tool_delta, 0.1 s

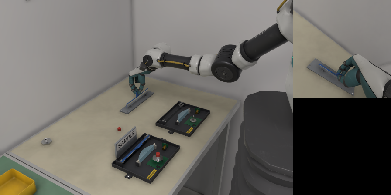R -47 621 1183, -1 100 0, -84 -1 54, 0, tips 15 39 124, 24 54 125, 6 54 125, -10 40 64, -21 39 57. Base. Camera 1477, -1 48 88, 100 1 0

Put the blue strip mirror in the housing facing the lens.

R500499488500500500499t501506498i499495499m500496499r500500497l501501497 B500500500
